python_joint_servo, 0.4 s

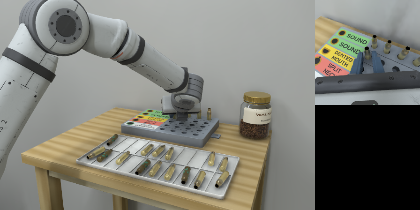R joints -12 30 92 70 47 -104, 675 293 45, 28 77 -58, 94 -35 0, 19. Torso joints 404. Camera 208 -501 355, 43 86 -29, 89 -45 0
arm.servo_j([-0.218, 0.519, 1.614, 1.220, 0.819, -1.808])
arm.gripper.move(0.019)
torso.move(0.404)

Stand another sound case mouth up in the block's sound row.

arm.servo_j([-0.201, 0.391, 1.722, 1.133, 0.768, -1.665])
